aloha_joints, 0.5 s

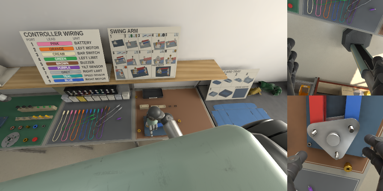R joints -17 0 -10 116 -41 -94 -134, 354 -121 894, 11 2 -99, -99 -6 -11, 96, tips 0 -59 146, 23 56 147, 0 55 147, -23 103 129. L joints 9 139 5 117 -77 50 -148, 361 429 1403, 0 0 -100, 0 -100 0, 126, tips 0 76 145, 23 -74 147, 0 -74 147, -23 -74 147. Torso joints 924. Base. Head -13 56. Camera 122 -14 1638, 54 -13 -83, -22 -97 0
[0.157, 2.425, 0.096, 2.044, -1.344, 0.868, -2.591, 1.00, 0.000, 0.076, 0.145, 0.023, -0.074, 0.147, 0.000, -0.074, 0.147, -0.023, -0.074, 0.147, -0.294, 0.001, -0.167, 2.029, -0.710, -1.641, -2.343, 0.76, 0.000, -0.059, 0.146, 0.023, 0.056, 0.147, 0.000, 0.055, 0.147, -0.023, 0.103, 0.129, 0.924, 0.000, 0.000, 0.000, -0.227, 0.976]

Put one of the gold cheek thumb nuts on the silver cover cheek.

[0.158, 2.425, 0.096, 2.045, -1.344, 0.868, -2.590, 1.00, 0.000, 0.076, 0.145, 0.023, -0.074, 0.147, 0.000, -0.074, 0.147, -0.023, -0.074, 0.147, -0.268, 0.033, -0.252, 1.971, -0.690, -1.617, -2.257, 0.50, 0.000, -0.046, 0.145, 0.023, 0.035, 0.147, 0.000, 0.033, 0.147, -0.023, 0.103, 0.129, 0.924, 0.000, 0.000, 0.000, -0.225, 0.976]
